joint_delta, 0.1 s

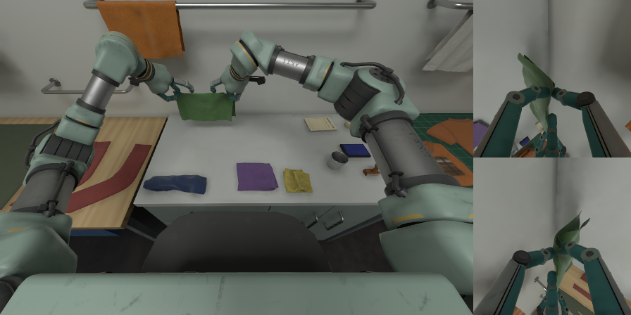R joints 93 13 -85 79 -140 79 73, 688 32 646, 60 26 -75, -76 47 -44, 31, tips 0 -1 143, 13 8 146, -47 27 147. L joints 68 35 -40 89 89 -102 -87, 685 227 647, 61 -26 -75, 75 49 43, 32, tips 0 7 145, 10 -7 145, -47 -27 147. Torso joints 347. Base. Head 0 52. Camera 103 1 974, 62 0 -79, 0 -100 0

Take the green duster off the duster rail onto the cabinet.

R472479498454496472490498t500504498i496494497m500500500 L476493506467470535457485t500494497i496506497m500500500 B500500500
